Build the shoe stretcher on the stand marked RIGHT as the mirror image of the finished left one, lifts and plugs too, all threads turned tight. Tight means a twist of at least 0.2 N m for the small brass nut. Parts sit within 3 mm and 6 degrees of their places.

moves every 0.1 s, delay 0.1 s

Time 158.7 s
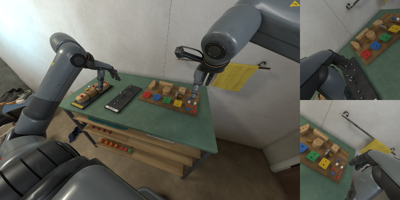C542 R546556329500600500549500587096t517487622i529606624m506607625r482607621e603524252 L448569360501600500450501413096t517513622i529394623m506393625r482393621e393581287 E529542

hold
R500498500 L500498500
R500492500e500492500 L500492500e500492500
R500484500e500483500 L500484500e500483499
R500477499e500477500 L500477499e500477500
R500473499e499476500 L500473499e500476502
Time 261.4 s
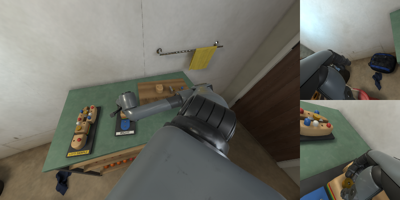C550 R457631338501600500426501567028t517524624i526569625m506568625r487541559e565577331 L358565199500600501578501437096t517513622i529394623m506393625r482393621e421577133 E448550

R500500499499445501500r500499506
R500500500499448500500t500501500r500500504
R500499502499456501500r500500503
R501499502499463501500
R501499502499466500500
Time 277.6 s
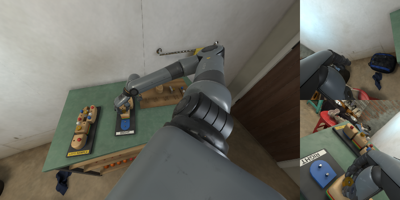C550 R457632338502600502402502479017t517531623i525565625m506563624r487542557e561547341 L358565200500600501578501437096t517513622i529394623m506393625r482393621e421577134 E448550

R500501500500553501500
R498500500498560502500
R498500501499559503500
R499500501501555502500
R499499501501553500500
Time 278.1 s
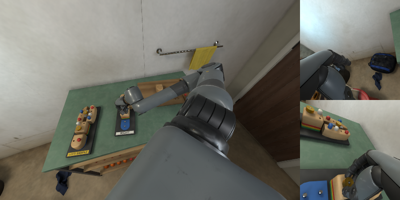C550 R457632338500600498429502570017t516531623i525565625m506563624r486542556e564569335 L358565199500600501578501437096t517513622i529394623m506393625r482393621e421577133 E448550

R499499502501552499500
R500499501501548499500
R500499501502539500500
R500499501501527500500
R500499501501514499500
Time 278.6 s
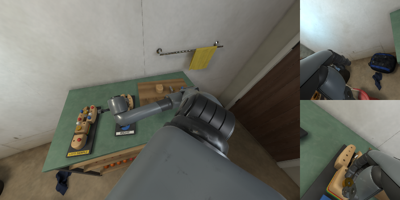C550 R457632338499600498498502600017t516530623i525564625m506562624r486542556e548592330 L358565199500600501578501437096t517513622i529394623m506393625r482393621e421577133 E448550

hold
Rt503514496i499491497m500497499
Rt504516495i499490497
Rt502509498i500495499m500498499
R500499501501497499500t500501500i500499500m500499500
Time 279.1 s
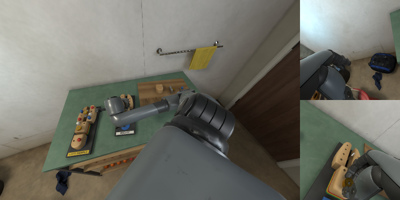C550 R457632338499600498502502600017t516530624i525564625m506563624r486542556e546593330 L358565199500600501578501437096t517513622i529394623m506393625r482393621e421577133 E448550

R500499501501490500500t500499500i500501500m500501500
R500500501501480500500t500499500i500501500m500502500e518480509
R500500500500468500500t500499500i500502500m500503500
R501500500500455500500t500499500i500503500m500503500
R501500500500447500500t499497500i500504500m500503500
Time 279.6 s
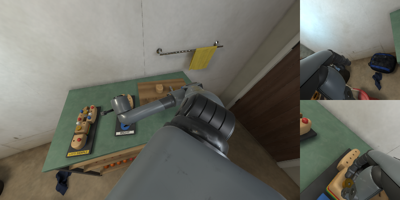C550 R457631338500600500457500590024t517526624i525567625m506566624r486542556e558580334 L358565199500600501578501437096t517513622i529394623m506393625r482393621e421577133 E448550

R502500500500445500500t499498499e531437508
R501500499499445500500
R501499499499449500500m500501500r500499504
R500499500499453501500t501500500r500498506
R500499501499459501500m500501500r500498507
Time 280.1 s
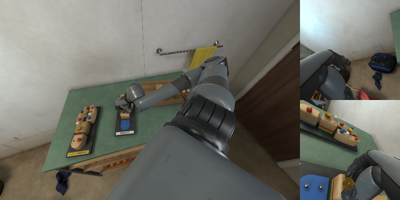C550 R457631337501600500401501517028t516524623i526570625m506568624r487541560e566552338 L358565199500600501578501437096t517513622i529394623m506393625r482393621e421577133 E448550

R500499502499465501500r500499506
R501500502500468500500r500500504
R501500501500468500500r500500503
R500500500499466500500
R499499499499464500500e482511509
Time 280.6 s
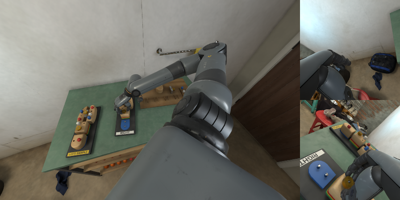C550 R457632338499600501410500457029t517524623i526570625m506569624r487540566e559546342 L358565199500600501578501437096t517513622i529394623m506393625r482393621e421577133 E448550

R499499499499460500500
R500499499499452499500
R500500499499446499500
R499500500499444499500
R499500500500443499500e453519507
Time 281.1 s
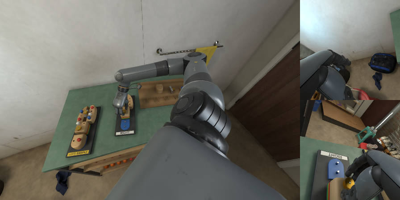C550 R457631338498600499476499403029t517524623i526570625m506569624r487540567e543559346 L358565199500600501578501437096t517513622i529394623m506393625r482393621e421577133 E448550

R500500499500443499500
R500499500500449499500e460507502
R500499500500459499500
R500499500501471499500
R500500500501486499500
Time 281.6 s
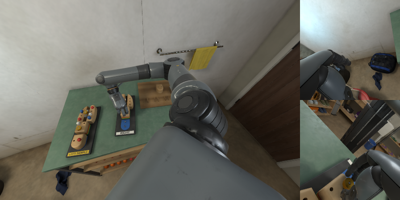C550 R457631338499600499555500416029t517524623i526570625m506569624r487540567e526563348 L358565199500600501578501437096t517513622i529394623m506393625r482393621e421577133 E448550

hold
hold
hold
R500500499t500505500i499494499m500496500
R500501498500502500500
R500501498500503500500i499494500m500496501
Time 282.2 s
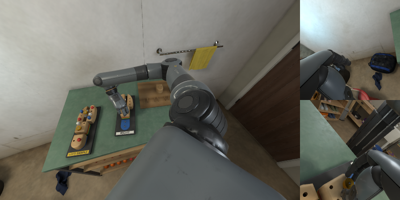C550 R457631338499600500556500417022t517527624i525565624m506566624r487540567e525563348 L358565199500600501578501437096t517513622i529394623m506393625r482393621e421577133 E448550

R500500500500503500500t500499500i500496500m500496500
R500500500500504500500i500501500m500496500
R500500500500506500500m500495500
R500500500500511500500t501506499i500497499m500499499
R500500500500520500500t501511498i499493499m500497498r500500497
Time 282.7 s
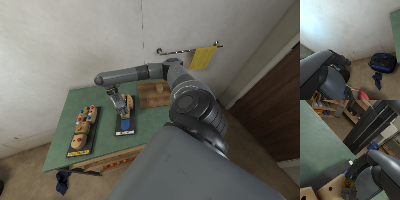C550 R457631338500600500547500412021t516526624i525565624m506562625r487540567e527563348 L358565199500600501578501437096t517513622i529394623m506393625r482393621e421577133 E448550

R501501501500531500500t501508498i500495499m500498498
R501501500500542501500t501508498i500495499m500496498r500500497
R501500500500549501500t502510497i500494498m500495498r500500497
R501500500500552501500t502512497m500494498r500500497
R501500500500552500500t502514497i499493498m500493498r500500497
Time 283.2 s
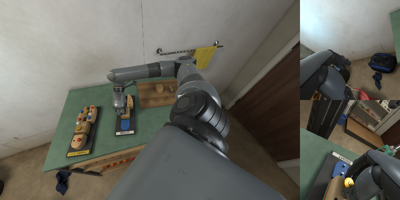C550 R457631338500600500472500404018t516528623i525563624m506563624r487540562e544558346 L358565199500600501578501437096t517513622i529394623m506393625r482393621e421577133 E448550

R501500500500552500500t503515496i499492498r500500497
R500501501501552501500m500493497
R501501501501552501500r500501497
R502502501502548501500t502514496
R504504498503543501500
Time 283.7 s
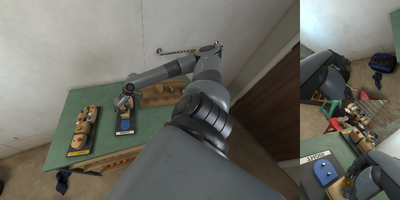C550 R457632338501600501406501467017t517529623i525564625m506563624r487541558e560546341 L358565200500600501578501437096t517513622i529394623m506393625r482393621e421577134 E448550

R503503499505543500500i499490497r500501499
R500500499501554500500
R498499499497563503500
R498499500498562504500
R499499500500556502500
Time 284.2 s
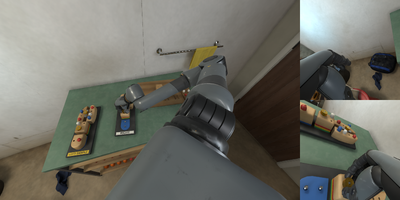C550 R457632338501600498419502558017t516529623i525563625m506563624r487542557e564562337 L358565199500600501578501437096t517513622i529394623m506393625r482393621e421577133 E448550

R499499500501553500500
R499499500502552500500
R500499500502546500500
R500498500501538500500
R500498499500524500500
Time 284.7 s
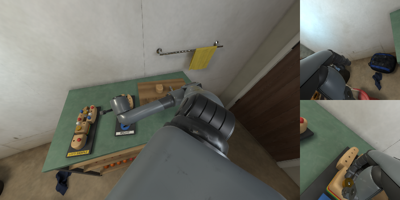C550 R457632338499600499492501600018t516529623i525563625m506563624r487542557e549589332 L358565199500600501578501437096t517513622i529394623m506393625r482393621e421577133 E448550

R500498499501511499500
hold
hold
R500499499500499500500t502509498i500494498m500496499r500501500
R500499500500498500500t501504499i500497499m500498499
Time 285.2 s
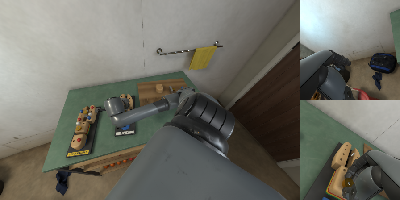C550 R457632338499600499501501600018t516529623i525563625m506563624r487542557e546592331 L358565199500600501578501437096t517513622i529394623m506393625r482393621e421577133 E448550

R499499500500494500500t500499500i500499500m500500499r500499500
R499499499500485500500i500501500m500501500r500499500e513484507
R500499499500474500500t500499500i500502500m500502500
R501500500500460500500t500498500i500502500m500502500
R501500500500450500500t500497500i500503500m500503500
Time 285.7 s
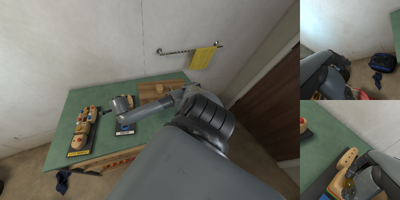C550 R457632338500600499464500593023t516526623i525565625m506565624r487542557e556581334 L358565199500600501578501437096t517513622i529394623m506393625r482393621e421577133 E448550

R501500499499445500500e535439508
R501499499499444500500t500499500i500503500m500503500r500499504
R501499499499448501500r500499505
R501500500499452501500r500499507
R500500501499457501500t501500500i500501500r500500506
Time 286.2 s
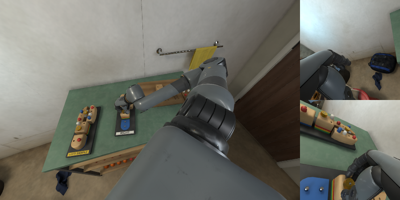C550 R457632337501600500403501523028t516524623i525569625m506569624r487541562e565553338 L358565199500600501578501437096t517513622i529394623m506393625r482393621e421577133 E448550

R500499503499464501500
R500499503499468500500r500500503
R500499502500468500500
R500499501500467500500
R500499499499465500500
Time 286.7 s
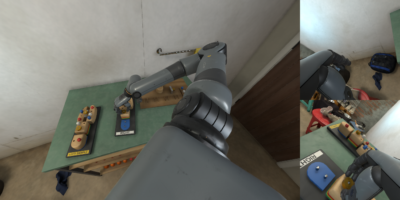C550 R457632338500600501408500461028t517524623i526569625m506569624r487540567e559545341 L358565199500600501578501437096t517513622i529394623m506393625r482393621e421577133 E448550

R500499499499463499500e480514509
R499500499499455499500
R499500500499448499500
R499499500499445499500
R500499500499444499500e456522507
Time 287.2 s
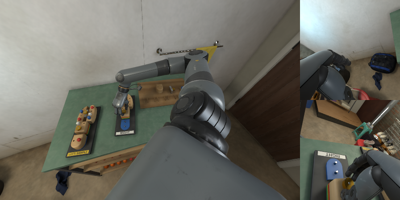C550 R457631338499600500469500405028t517524623i526569625m506569624r487540567e544556346 L358565199500600501578501437096t517513622i529394623m506393625r482393621e421577133 E448550

R500500500500444499500
R499500500500446499500e456508503
R500500500500455498500
R500499500501465498500
R500500500501481499500
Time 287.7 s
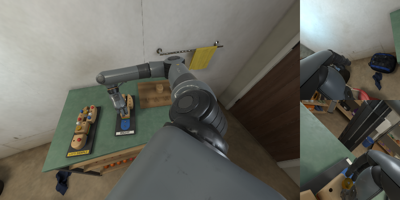C550 R457631338499600499553500415028t517524623i526569625m506569624r487540567e526561348 L358565199500600501578501437096t517513622i529394623m506393625r482393621e421577133 E448550

hold
hold
hold
R500500500500499500500t500502500i500497500m500498500
Rt500504500i499494500m500496500
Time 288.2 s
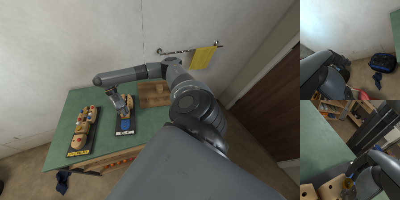C550 R457631338499600500558500418028t517525623i526569625m506569624r487540567e524562348 L358565199500600501578501437096t517513622i529394623m506393625r482393621e421577133 E448550

hold
Rt500504500i499494499m500496500
Rt500503500i500499499m500496500
Rt500498500m500496500
Rt500504499i500497499m500499499
R500500500t501514496i499492498m500495497r500500497
R500500500500502500500t501518495i499490498m500493497
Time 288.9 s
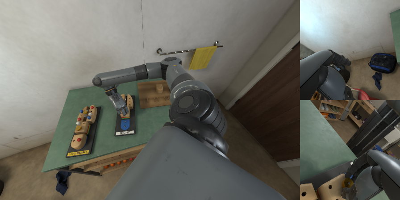C550 R457631338499600500558500418018t517529623i525564624m506564624r487540566e524562348 L358565199500600501578501437096t517513622i529394623m506393625r482393621e421577133 E448550

R501500500500507500500r500500497
R501500500500513500500i499490497m500493497r500500497
R501501500500520500500t502516495r500500497
R501501500500526500500t503516495m500493497r500500497
R501500500500536500500t504518494m500493497r500500497e526492500
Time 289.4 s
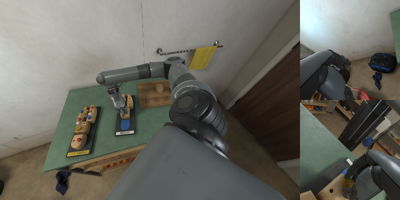C550 R457631338500600500532500405017t515530623i525562624m506563624r487541561e530561348 L358565199500600501578501437096t517513622i529394623m506393625r482393621e421577133 E448550

R501500500500544500500t504520494i499490497m500491497
R501500500500548500500t505523492i499488496m500490496r500501497
R501500500500549500500t505524492e538481495
R501501500500548501500i499487496
R501501500500548501500r500501499
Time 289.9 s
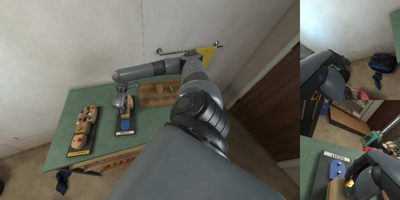C550 R457632338500600500449500414016t516530623i525563624m506563624r487541557e548553346 L358565199500600501578501437096t517513622i529394623m506393625r482393621e421577133 E448550

R501500500500546501500
R501501500500542500500
R501501500500539500500
R500501500500535501500
R500501499500532501500
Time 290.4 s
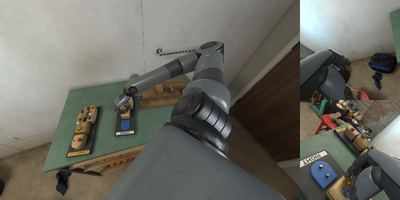C550 R457632338500600499404500473016t517531623i525563625m506563624r486542557e560544341 L358565200500600501578501437096t517513622i529394623m506393625r482393621e421577133 E448550

R500501499500532500500e517516492
R500501498501534500500e519531490 Le499500500
R500501499501537500500
R500501499501542500500
R500500499501547500500
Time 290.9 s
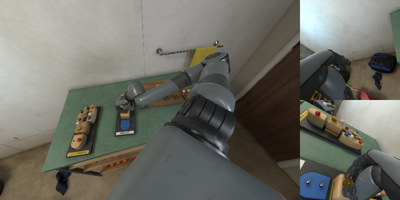C550 R457631338500600499407501538016t516531623i525563625m506563624r486542557e566557337 L358565199500600501578501437096t517513622i529394623m506393625r482393621e421577133 E448550

R500500500501549501500
R499500500501549500500
R499500500501549500500
R500500500501548499500e460550491
R500500500501541499500e461534496
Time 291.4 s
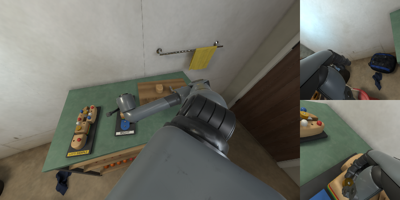C550 R457632338498600499472501596016t517531623i525563625m506563624r486542557e555586332 L358565199500600501578501437096t517513622i529394623m506393625r482393621e421577133 E448550

R500500500501531499500
R500500500500518499500
R500500500500507499500t504522492i499486495
Rt504516495i499489496m500493498r500501499
Rt504515495m500494498
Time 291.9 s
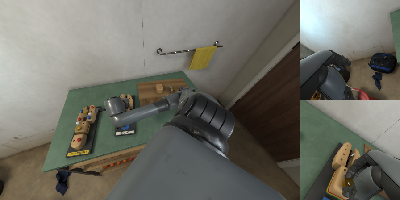C550 R457631338499600499501501600016t517531623i525563625m506563624r486543557e546592330 L358565199500600501578501437096t517513622i529394623m506393625r482393621e421577133 E448550

Rt503512496i499491497m500495498
Rt501505499i500497499m500498499r500499500
R500501501500499500500t499500500i500501500m500501500r500499501
R500501501500498500500t500499500i500501500
R500501500500496500500t500499500i500502500m500502500
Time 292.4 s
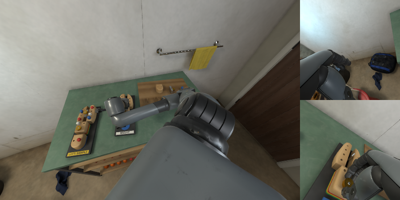C550 R457631338499600500500500600020t517528623i525564625m506564624r486542557e546592331 L358565199500600501578501437096t517513622i529394623m506393625r482393621e421577133 E448550

R500501500500487500500t500499500i500502500m500503500
R500500500500475500500t500497500i500505500m500505500r500500501e522475509
R501499500500462500500t500496500r500499505
R501500500499451500500t500496500m500502500r500498506
R501499500499445500500t500499500r500498507e536439508
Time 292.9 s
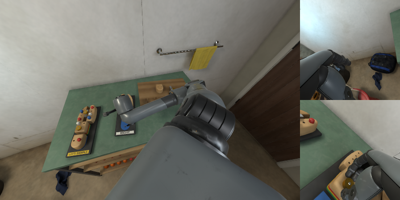C550 R457632338500600499448501586029t517524623i526569625m506569624r487541561e559577334 L358565199500600501578501437096t517513622i529394623m506393625r482393621e421577133 E448550

R501499499500444500500r500499505
R500500499499448501500
R500500500499451501500r500500502
R500500501499456501500
R501499501499463501500e487467508 Le500501500
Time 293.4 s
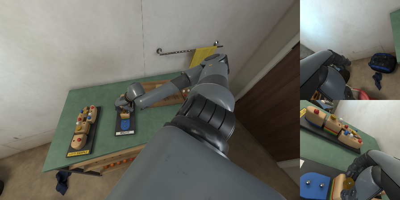C550 R457632337500600500400500509029t517524623i526570625m506569624r487540566e565550338 L358565199500600501578501437096t517513622i529394623m506393625r482393621e421577133 E448550

R501499502499468500500
R500499502500469500500
R500500501500467500500
R500500500499465500500
R500499499499463500500
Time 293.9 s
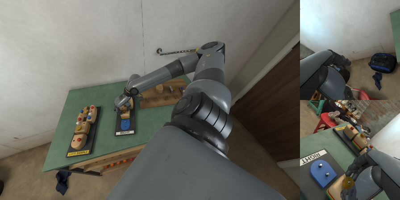C550 R457632338500600500413500451029t517524623i526570625m506569624r487540567e557546342 L358565199500600501578501437096t517513622i529394623m506393625r482393621e421577133 E448550

R499499499499456499500
R499499500500448499500
R499500500500444499500
R500500501500445499500e457523507
R500500501500444499500
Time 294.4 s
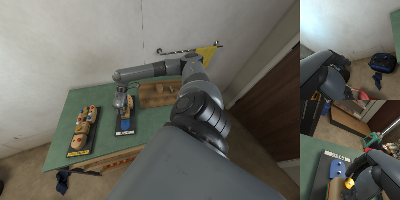C550 R457632338499600500486499401029t517524623i526570625m506569624r487540567e541559347 L358565199500600501578501437096t517513622i529394623m506393625r482393621e421577133 E448550

R500499501500445499500e454507504
R499500500500453499500
R499499501501464499500
R500500500501480499500
R501500501501493499500
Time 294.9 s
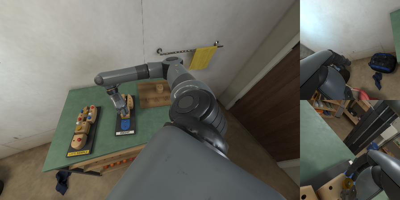C550 R457632338499600498557499418029t517524623i526570625m506569624r487540567e525562348 L358565199500600501578501437096t517513622i529394623m506393625r482393621e421577133 E448550

hold
hold
Rt500502500i500498500m500498500
Rt500505500i500495500m500496500
Rm500496500
Rt500504500i500495500m500496500
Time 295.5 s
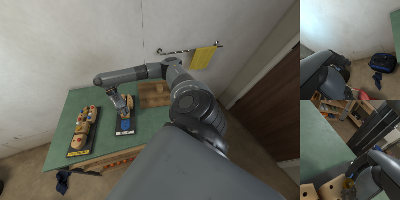C550 R457632338499600499557500418023t517527623i525567625m506567624r487540567e524562348 L358565199500600501578501437096t517513622i529394623m506393625r482393621e421577133 E448550

Rt500504500i500495500m500496500
Rt500500499i500499500m500501500
Rt501509498i500496499m500497499r500500499
Rt502519494i499492497m500492497r500500497
Rt502522493i499489496m500490496
R500500499501506500500r500500497
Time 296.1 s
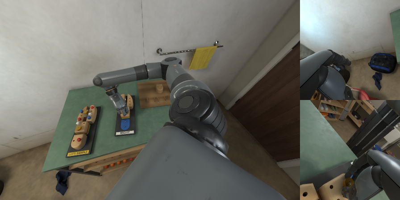C550 R457632338500600499557500418017t516531623i525563624m506564624r487540564e524562348 L358565199500600501578501437096t517513622i529394623m506393625r482393621e421577133 E448550

R500499499501513500500t503521493i499489497m500490496r500500497
R500499499500520500500t503522493m500490496r500500497
R500500500500525500500t503523492i499488497m500489496r500500497
R500500499500534500500t503524492i499488496r500500497e524493500
R500500499500543500500t504524491
